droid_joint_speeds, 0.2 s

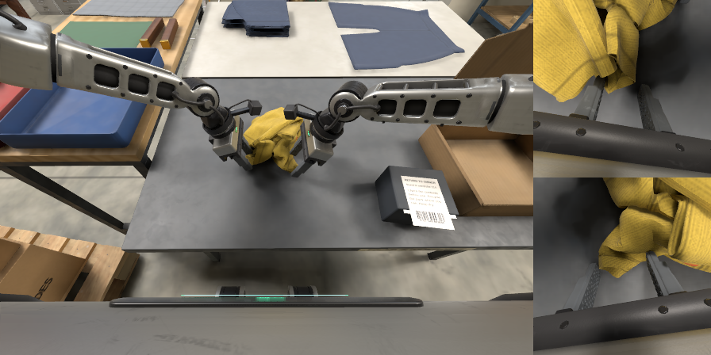R joints 79 36 -105 95 -88 51 -34, 439 -77 15, 0 38 -93, 100 0 0, 60. L joints 95 24 -127 90 -69 36 -39, 452 50 15, 0 -37 -93, -100 0 0, 43. Torso joints 410. Base. Head 0 58. Camera 108 0 468, 53 0 -85, 0 -100 0

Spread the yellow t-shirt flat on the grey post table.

[0.00, 0.01, 0.00, 0.01, -0.01, -0.01, -0.01, 0.54, 0.00, 0.00, 0.00, 0.01, -0.01, -0.01, 0.01, 0.64, 0.000, 0.000, 0.000, 0.00, 0.00, 0.00]
